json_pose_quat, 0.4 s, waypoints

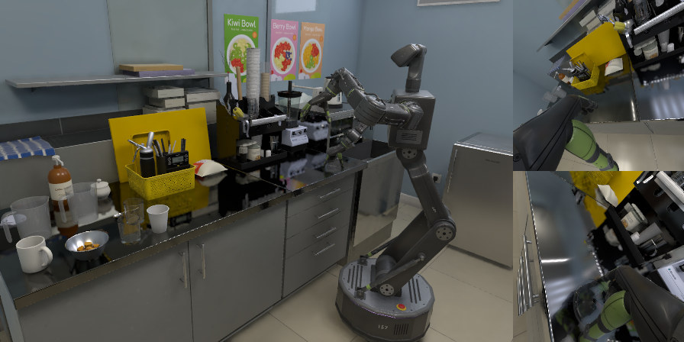R 377 -294 12, 2 -9 -100, 98 21 0, 70, tips 15 -12 123, 15 104 124, 6 43 74, -10 40 66, -22 39 60. L 427 227 391, 0 0 -100, -100 0 0, 96, tips 15 12 123, 21 -106 124, 4 -106 125, -13 -107 122, -28 -104 102. Base. Camera 194 1834 707, 29 -90 -33, -95 -31 2
{"right": {"position": [0.377, -0.294, 0.012], "rotation": [0.038, 0.628, 0.776, -0.030], "gripper": 0.070, "thumb": [0.015, -0.012, 0.123], "index": [0.015, 0.104, 0.124], "middle": [0.006, 0.043, 0.074], "ring": [-0.010, 0.040, 0.066], "little": [-0.022, 0.039, 0.060]}, "left": {"position": [0.427, 0.227, 0.391], "rotation": [0.001, 0.707, -0.708, 0.000], "gripper": 0.096, "thumb": [0.015, 0.012, 0.123], "index": [0.021, -0.106, 0.124], "middle": [0.004, -0.106, 0.125], "ring": [-0.013, -0.107, 0.122], "little": [-0.028, -0.104, 0.102]}, "base": [0.000, 0.000, 0.000]}

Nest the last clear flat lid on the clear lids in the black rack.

{"right": {"position": [0.378, -0.294, 0.010], "rotation": [0.039, 0.628, 0.776, -0.029], "gripper": 0.063, "thumb": [0.015, -0.005, 0.124], "index": [0.015, 0.099, 0.125], "middle": [0.006, 0.044, 0.073], "little": [-0.021, 0.039, 0.058]}, "left": {"position": [0.426, 0.226, 0.390], "rotation": [0.001, 0.707, -0.707, -0.001]}}
